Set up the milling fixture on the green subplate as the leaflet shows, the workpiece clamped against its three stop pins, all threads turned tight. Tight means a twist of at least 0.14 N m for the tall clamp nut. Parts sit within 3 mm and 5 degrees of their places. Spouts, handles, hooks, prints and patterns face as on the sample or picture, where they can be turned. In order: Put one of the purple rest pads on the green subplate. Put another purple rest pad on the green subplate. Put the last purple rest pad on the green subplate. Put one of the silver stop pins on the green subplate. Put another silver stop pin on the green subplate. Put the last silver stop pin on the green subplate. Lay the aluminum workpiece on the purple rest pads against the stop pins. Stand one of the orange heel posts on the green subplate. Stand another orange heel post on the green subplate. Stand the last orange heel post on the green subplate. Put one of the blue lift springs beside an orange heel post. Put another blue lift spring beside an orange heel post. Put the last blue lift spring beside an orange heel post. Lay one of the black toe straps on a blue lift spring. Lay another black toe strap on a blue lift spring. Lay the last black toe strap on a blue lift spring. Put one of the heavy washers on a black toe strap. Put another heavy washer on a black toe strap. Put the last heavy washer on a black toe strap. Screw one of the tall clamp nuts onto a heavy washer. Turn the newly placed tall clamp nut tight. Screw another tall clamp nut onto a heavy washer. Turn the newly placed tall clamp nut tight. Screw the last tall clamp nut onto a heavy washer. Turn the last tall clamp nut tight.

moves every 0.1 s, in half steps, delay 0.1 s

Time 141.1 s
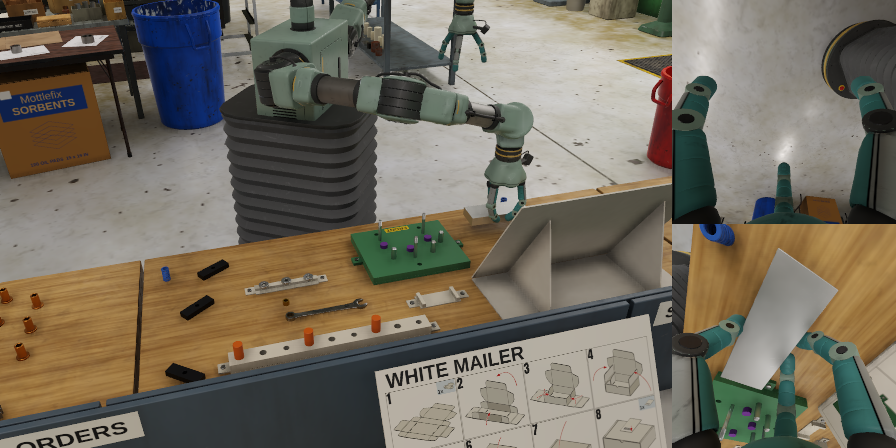C531 R596676561500600500521500402046t500448648i515514648m485514648e531596543 L599632735500600500465500406142t500582647i571459647m429459647e539560771

R406452457500498500500
R390446451
R381442449500496500500
R378440446
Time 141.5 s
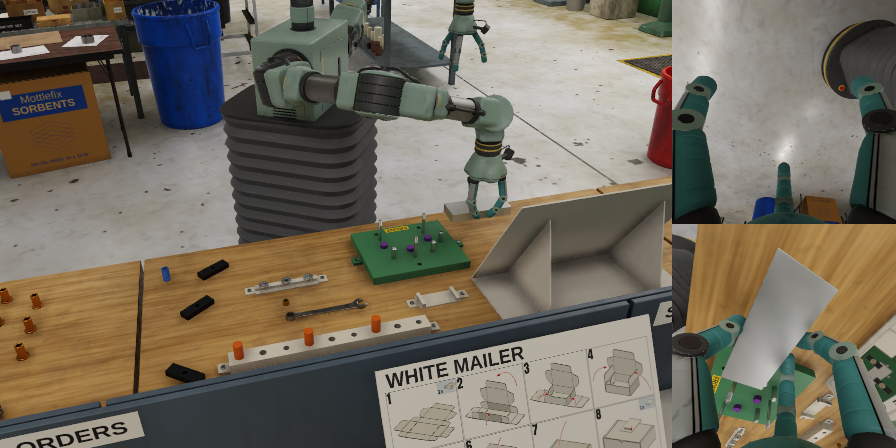C531 R581669554501600500522499402046t500448648i515514648m485514648e519590532 L599632734500600500465500406142t500582647i571459647m429459647e539560771

R379442447e389460442
R381442446502498501500e388466449
R381442446502498501500e381470454
R384444448502496501500
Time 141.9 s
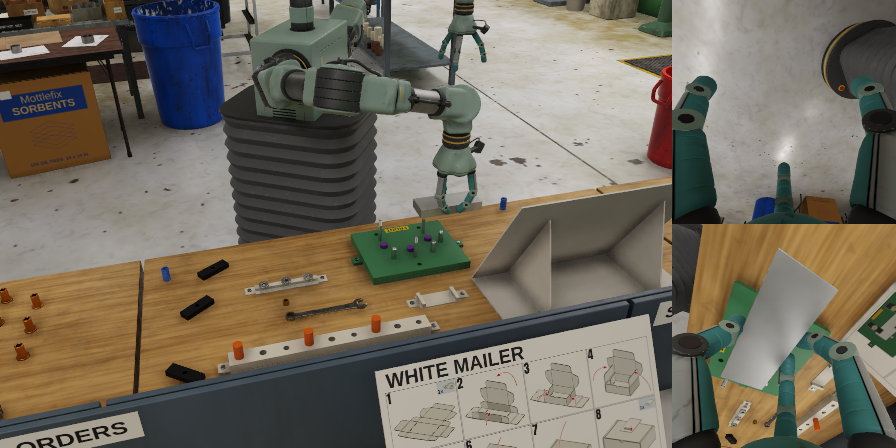C531 R563661546501600499523499403046t500448648i514514648m485514648e499583521 L599632734500600500465500406142t500582647i571459647m429459647e539560771

R395448453
R410460460
R431482470
R449508477
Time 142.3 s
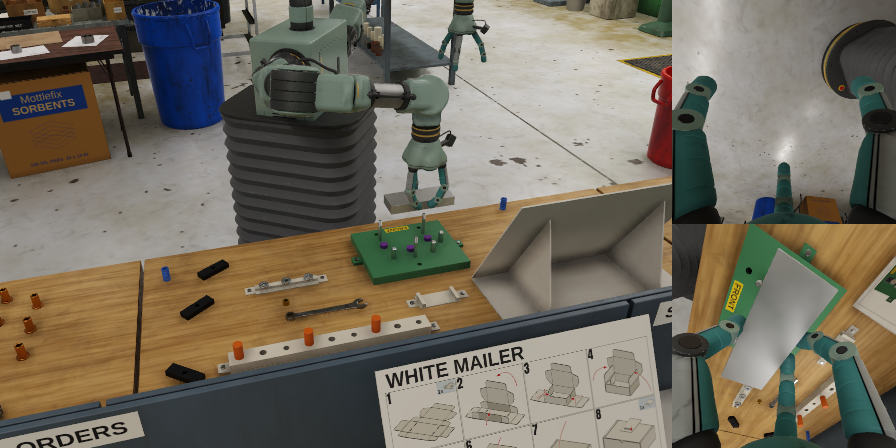C531 R544652537501600500525500403046t500448648i514514648m485514648e479580515 L599632734500600500465500406142t500582647i571459647m429459647e540559771

R468536488e476538488
R484554494
R493568499
R497572500
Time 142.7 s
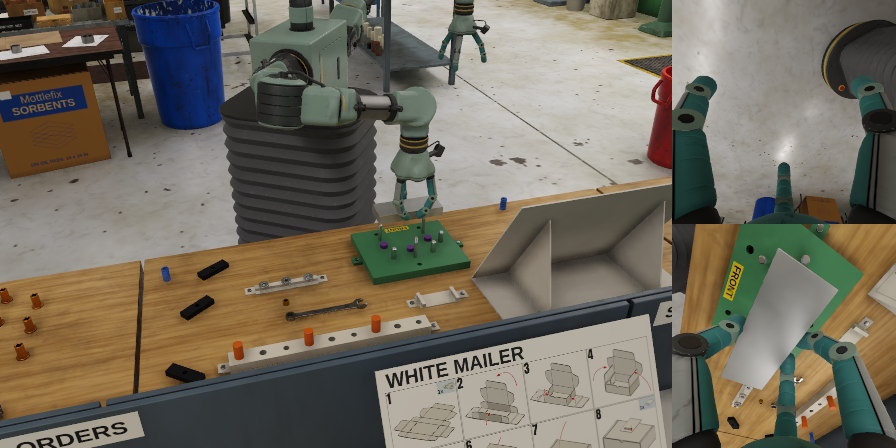C531 R538659535500600500525500403046t500448648i514514648m485514648e473585512 L599632734500600500465500406142t500582647i571459647m429459647e540560771

R497564500
R497550500
R499528502
hold
